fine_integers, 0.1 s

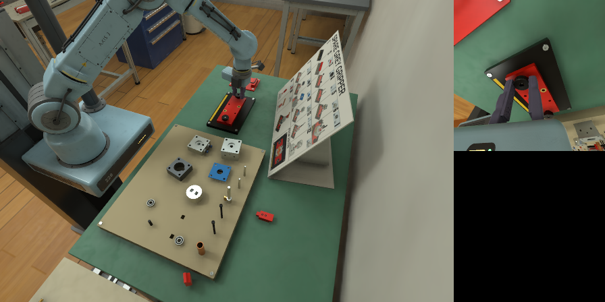R 462 413 19, 0 0 -100, 97 -26 0, 24. Base. Camera 712 -303 602, -26 58 -77, 92 38 -2
46157,41342,1863,-24882,-19161,41,2363,0,0,0

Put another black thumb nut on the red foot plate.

46162,41144,2064,-26710,-16598,-78,0,0,-18,0
